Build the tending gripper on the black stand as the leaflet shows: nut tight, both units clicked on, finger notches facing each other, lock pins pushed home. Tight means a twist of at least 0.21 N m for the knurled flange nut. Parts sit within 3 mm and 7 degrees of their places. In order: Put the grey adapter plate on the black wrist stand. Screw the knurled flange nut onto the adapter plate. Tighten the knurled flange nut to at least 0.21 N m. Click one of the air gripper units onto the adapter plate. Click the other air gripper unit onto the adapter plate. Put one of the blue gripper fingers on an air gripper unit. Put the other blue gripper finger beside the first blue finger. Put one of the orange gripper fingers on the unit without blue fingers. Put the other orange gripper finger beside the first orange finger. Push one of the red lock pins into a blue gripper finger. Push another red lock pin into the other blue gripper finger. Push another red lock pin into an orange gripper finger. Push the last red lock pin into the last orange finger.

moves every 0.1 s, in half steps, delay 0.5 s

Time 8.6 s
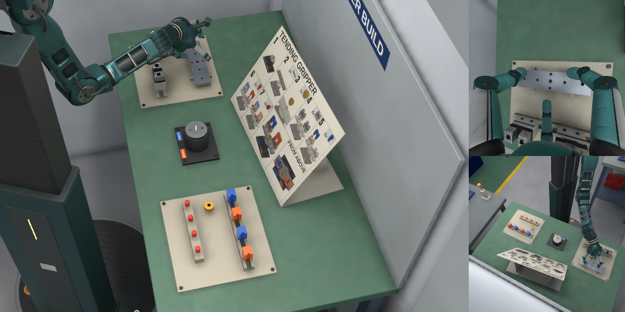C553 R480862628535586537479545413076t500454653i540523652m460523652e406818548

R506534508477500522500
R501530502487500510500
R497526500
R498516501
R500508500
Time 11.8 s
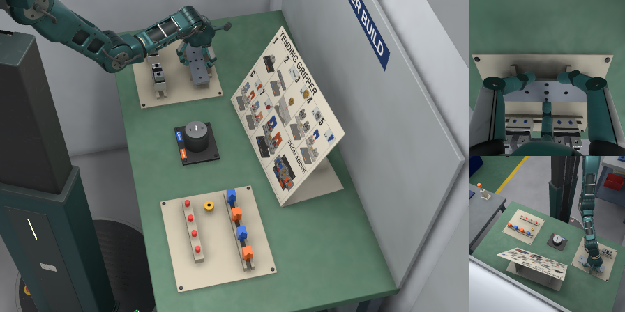C553 R483870624507600506471508405055t500469651i526515650m460523653e421811559

R505462396493502498500
R507470392489502506500
R509478391488500514500
R511488392486500521500
R511498394486500525500
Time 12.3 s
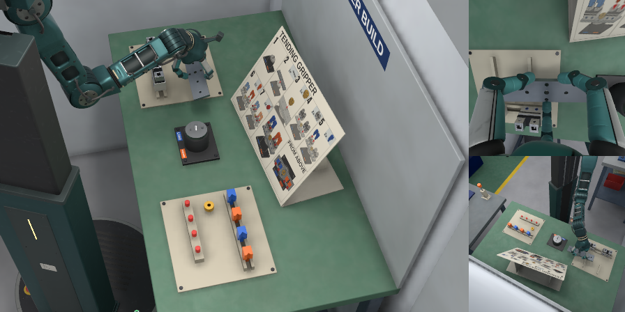C553 R483857597525596516473523406055t500469651i526515650m460523653e405819541

R511510407488500524500
R509518426491502522500
R506522451492502516500
R502522473494500509500
R502516489
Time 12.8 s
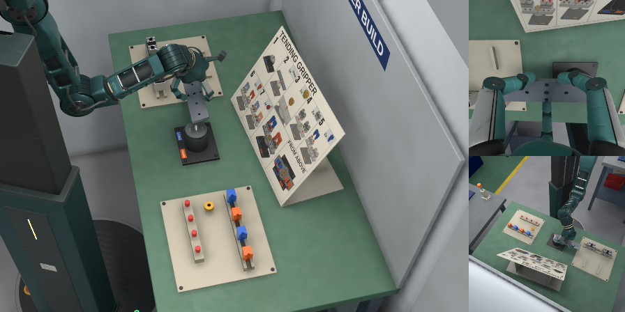C553 R484851567515599507471511405055t500469651i525515650m460523653e410818537

R500510497
R500504500
hold
hold
R500500500
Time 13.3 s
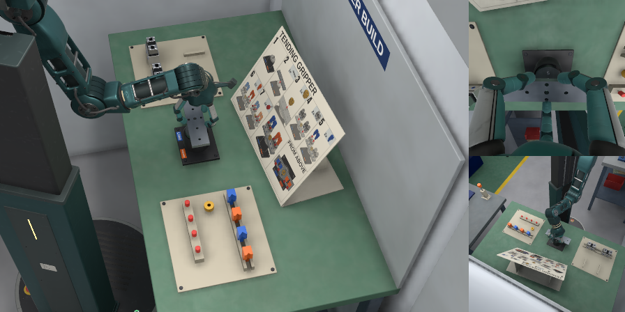C553 R485857552500600501470501405055t500469651i525515650m460523653e416816535

R501500502501500502500
R501500502500498503500
R503502500500498503500
R503504500500498503500
R502506499
R500508500501500502500
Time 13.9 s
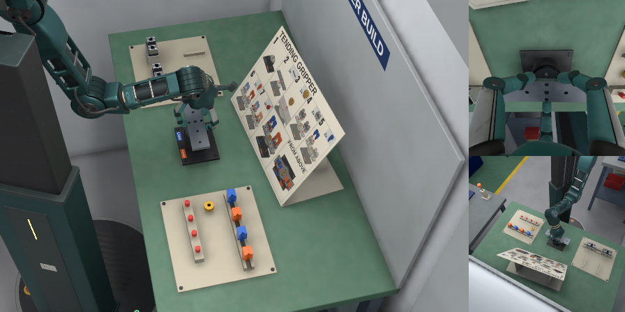C553 R485858552500600500470500405055t500469651i525515650m460523653e416816535

R498508501
R500508500
R500508500
R499508498
R500508500
